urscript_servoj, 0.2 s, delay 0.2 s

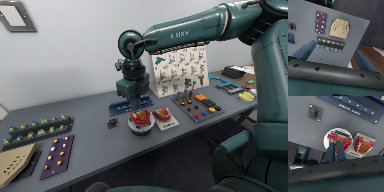R joints 136 33 -116 113 -55 78 35, 374 -112 106, 1 1 -100, 54 -84 0, 7. L joints -15 139 41 95 139 -98 34, 380 268 257, 0 0 -100, 0 100 0, 110. Torso joints 261. Base. Head -23 35. Camera 110 -34 347, 75 -32 -57, -39 -92 0
servoj([2.3687, 0.5696, -2.0303, 1.9766, -0.9584, 1.3562, 0.6145]) # right
rq_move(239) # right
servoj([-0.2667, 2.4266, 0.7134, 1.6645, 2.4237, -1.7163, 0.5944]) # left
rq_move(0) # left
set_torso([0.261])
set_base([0.000, 0.000, 0.0000])
set_head([-0.4001, 0.6113])

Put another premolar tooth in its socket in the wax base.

servoj([2.4381, 0.5677, -2.0702, 2.1008, -0.9199, 1.2835, 0.9033]) # right
rq_move(244) # right
servoj([-0.2663, 2.4273, 0.7140, 1.6627, 2.4240, -1.7177, 0.5938]) # left
